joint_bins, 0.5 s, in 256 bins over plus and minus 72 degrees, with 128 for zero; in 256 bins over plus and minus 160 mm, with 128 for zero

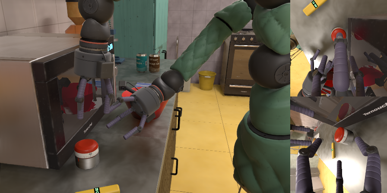R joints -61 61 33 64 110 42 64, 201 551 985, -31 89 -33, 87 13 -48, 85. L joints 68 -7 9 112 -14 40 111, 169 619 1057, 2 13 -99, 16 98 14, 70. Torso joints 254. Camera -406 693 1304, 87 -34 -35, -36 -93 0

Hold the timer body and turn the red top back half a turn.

done
